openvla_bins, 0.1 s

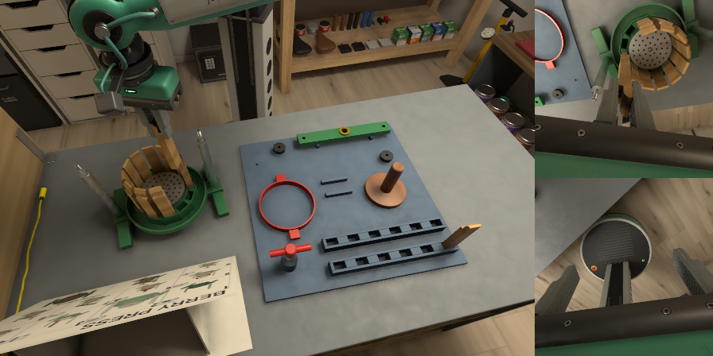R -372 -347 673, 2 56 83, -95 -24 18, 110. L -189 -85 538, 2 56 83, -99 -12 11, 13. Base. Camera 684, -2 -56 -83

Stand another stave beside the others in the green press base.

128 128 128 128 128 128 255 128 134 137 128 128 128 16 128 128 128
